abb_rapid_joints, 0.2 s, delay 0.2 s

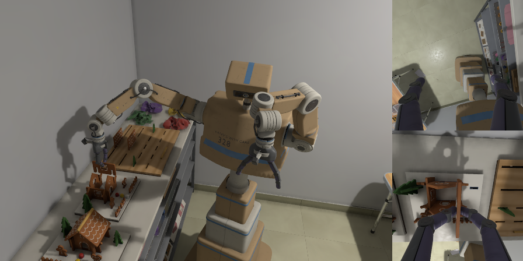R joints -44 143 -6 71 -37 51 -78, 398 -580 173, -3 -1 -100, -96 -28 3, 1, tips 0 -8 145, 0 10 146. L joints 155 -2 -144 72 -71 75 -127, 398 186 401, 0 0 -100, 0 -100 0, 126, tips 0 75 146, 0 -74 147. Torso joints 539. Base. Camera 1249 364 1094, -76 -39 -51, -47 88 3
T_ROB_R: MoveAbsJ [-44.4,143.1,-5.7,70.7,-36.8,51.4,-78.0], vmax, fine, tool0;
T_ROB_R: g_MoveTo 1.0;
T_ROB_R: Set_thumb [0.0,-7.7,145.3];
T_ROB_R: Set_index [0.0,9.9,146.1];
T_ROB_L: MoveAbsJ [154.7,-1.5,-143.9,72.4,-71.4,75.4,-127.1], vmax, fine, tool0;
T_ROB_L: g_MoveTo 126.1;
T_ROB_L: Set_thumb [0.0,74.6,146.0];
T_ROB_L: Set_index [0.0,-74.1,146.5];
Set_torso [539.3];
Set_base [0.0,0.0,0.0];

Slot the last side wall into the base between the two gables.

T_ROB_R: MoveAbsJ [-44.9,142.5,-5.3,70.8,-36.0,50.5,-78.1], vmax, fine, tool0;
T_ROB_R: g_MoveTo 0.0;
T_ROB_R: Set_thumb [0.0,3.9,139.4];
T_ROB_R: Set_index [0.0,-8.3,137.2];
T_ROB_L: MoveAbsJ [154.7,-1.6,-144.0,72.3,-71.3,75.4,-127.2], vmax, fine, tool0;
Set_base [-0.1,-0.1,0.0];
